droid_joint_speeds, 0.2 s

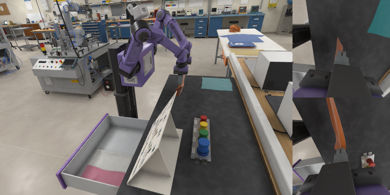R joints 154 15 39 119 -18 -62 -19, 389 -82 972, 1 0 -100, 100 1 1, 2. L joints 162 11 28 123 -9 -57 146, 389 121 972, 0 0 -100, 100 0 0, 2. Torso joints 697. Base. Camera 557 -1196 1502, -32 81 -50, 94 33 -7

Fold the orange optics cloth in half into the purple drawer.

[0.13, 0.04, 0.02, 0.15, -0.01, 0.04, 0.05, 1.00, 0.14, 0.02, 0.03, 0.14, 0.00, 0.03, 0.04, 1.00, 0.000, 0.004, 0.000, -0.05]
